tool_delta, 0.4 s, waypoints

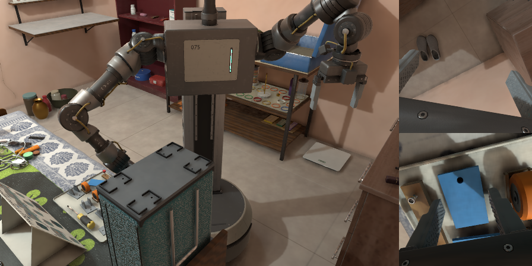R -292 1011 1033, 0 100 0, -64 0 -77, 56. L 384 389 804, 0 100 0, 99 0 11, 110. Base. Camera 1518, 0 52 86, 100 -1 0

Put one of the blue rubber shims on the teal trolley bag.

R500500502500500500460 L500500500 B500500500
